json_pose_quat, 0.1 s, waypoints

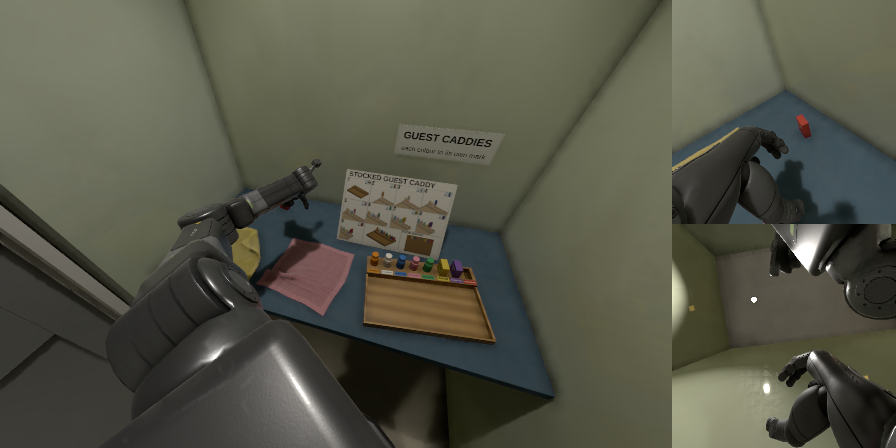R 241 -266 442, 83 -10 55, -52 23 82, 50, tips 15 14 124, 24 79 125, 6 80 125, -10 40 66, -22 39 59. L 411 695 141, 31 11 -94, 32 -95 0, 65, tips 15 -7 124, 24 -87 126, 7 -87 126, -10 -40 66, -22 -39 59. Base. Head 48 43. Camera 42 55 689, 49 55 -67, 74 -67 0
{"right": {"position": [0.241, -0.266, 0.442], "rotation": [0.706, 0.328, 0.344, 0.526], "gripper": 0.050, "thumb": [0.015, 0.014, 0.124], "index": [0.024, 0.079, 0.125], "middle": [0.006, 0.080, 0.125], "ring": [-0.010, 0.040, 0.066], "little": [-0.022, 0.039, 0.059]}, "left": {"position": [0.411, 0.695, 0.141], "rotation": [0.028, -0.973, -0.162, -0.164], "gripper": 0.065, "thumb": [0.015, -0.007, 0.124], "index": [0.024, -0.087, 0.126], "middle": [0.007, -0.087, 0.126], "ring": [-0.010, -0.040, 0.066], "little": [-0.022, -0.039, 0.059]}, "base": [0.000, 0.000, 0.000], "head": [0.837, 0.744]}

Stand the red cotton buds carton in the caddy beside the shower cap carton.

{"right": {"position": [0.242, -0.260, 0.443], "rotation": [0.707, 0.322, 0.344, 0.528], "index": [0.023, 0.079, 0.125], "middle": [0.006, 0.080, 0.126], "little": [-0.021, 0.039, 0.059]}, "left": {"position": [0.412, 0.700, 0.137], "rotation": [0.027, -0.974, -0.156, -0.163], "index": [0.024, -0.086, 0.126], "ring": [-0.010, -0.041, 0.066], "little": [-0.021, -0.039, 0.058]}, "base": [0.017, 0.067, 0.011], "head": [0.824, 0.744]}
